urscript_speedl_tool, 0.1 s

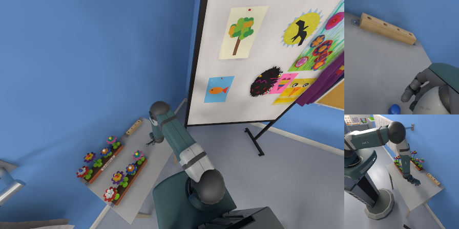R -180 937 520, -13 99 -5, -39 0 92, 14, tips 17 26 106, 18 68 108, 6 43 74. Base. Camera 962, 0 74 67, 100 0 0

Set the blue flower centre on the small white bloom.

speedl(in_tool([-0.008, 0.021, 0.048, -0.01, 0.01, 0.08]), a=5)
rq_move(218)
set_thumb([0.000, 0.000, 0.000])
set_index([0.000, 0.000, 0.000])
set_middle([0.000, 0.000, 0.000])
set_base([0.000, 0.000, 0.00])
